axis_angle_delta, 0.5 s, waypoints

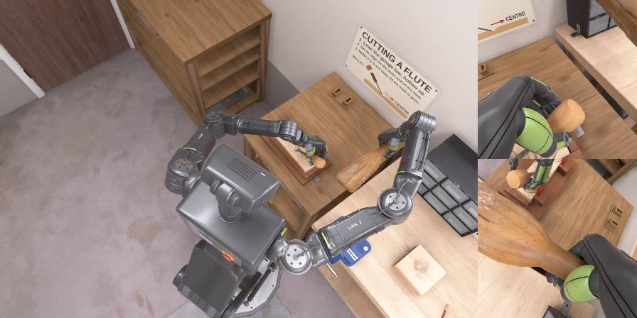R 580 -307 1104, -18 -40 -90, 26 86 -44, 0, tips 13 50 120, 21 45 122, 3 47 122, -13 47 122, -27 48 108. L 470 -95 989, -23 -38 -90, -90 44 4, 32, tips 15 -21 125, 21 -68 125, 4 -67 125, -12 -63 121, -27 -65 109. Base. Camera -173 -203 2278, 33 26 -91, 59 -81 -2

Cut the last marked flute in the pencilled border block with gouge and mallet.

right position: 0.0 0.2 0.1; rotation: 0.12 0.98 -0.17 1.2; gripper: 0.0; thumb: 1.0 3.1 -2.0; index: -0.3 -2.8 -2.0; middle: 0.3 -0.8 -0.5; little: 0.1 -0.1 0.0
left position: 0.0 0.1 0.0; rotation: -0.68 0.56 0.47 0.2; gripper: 1.7; thumb: 0.4 -3.9 -1.4; index: -0.1 2.1 -0.7; middle: 0.0 1.0 -0.4; ring: 0.1 0.4 -0.1; little: 0.0 0.0 0.0
base: 0.0 0.0 0.0
